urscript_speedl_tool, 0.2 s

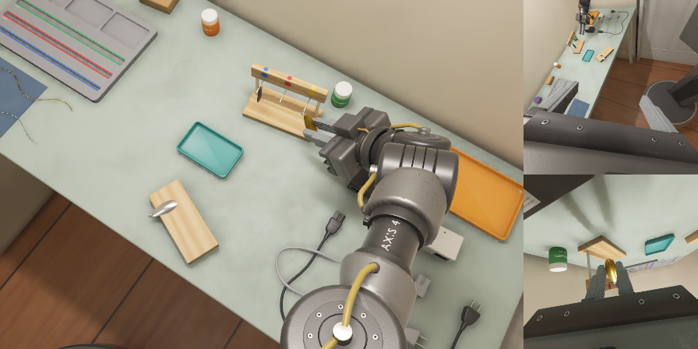R 103 663 318, -55 64 54, -70 0 -71, 19. L -583 358 120, 74 67 3, -32 39 -86, 110. Camera 739, 1 94 34, 100 -1 0

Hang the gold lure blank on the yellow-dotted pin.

speedl(in_tool([-0.001, -0.017, 0.003, 0.00, 0.00, 0.00]), a=5) # right
rq_move(218) # right
speedl(in_tool([0.000, 0.000, 0.000, 0.00, 0.00, 0.00]), a=5) # left
rq_move(0) # left
